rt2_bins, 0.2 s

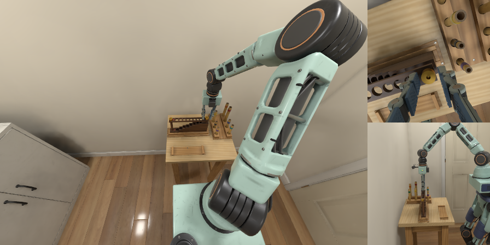R 501 -49 177, 1 0 -100, -10 -100 0, 34. Base. Camera -5 130 761, 62 -4 -78, -6 -100 0

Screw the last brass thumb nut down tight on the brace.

0 128 128 128 128 128 128 227 128 128 128
